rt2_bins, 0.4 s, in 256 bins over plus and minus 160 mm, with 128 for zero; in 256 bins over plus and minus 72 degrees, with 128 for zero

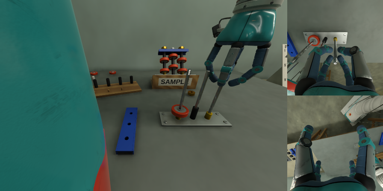R 447 -184 368, 0 0 -100, 0 100 0, 126, tips 0 -73 123, 72 0 123, 0 72 123, -72 0 123. L 409 162 132, -1 0 -100, 97 22 -1, 21, tips 0 17 122, 17 0 123, 0 -17 123, -17 0 122. Base. Head 58 30. Camera 125 77 215, 46 74 -50, 85 -53 0

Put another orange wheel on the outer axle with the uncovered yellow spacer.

0 128 128 128 128 128 128 0 128 128 128 128 128 128 128 128 128 128 128 128 123 156 170 128 127 131 159 128 140 129 139 128 128 128 115 128 116 128 128 128 128 128 128 128
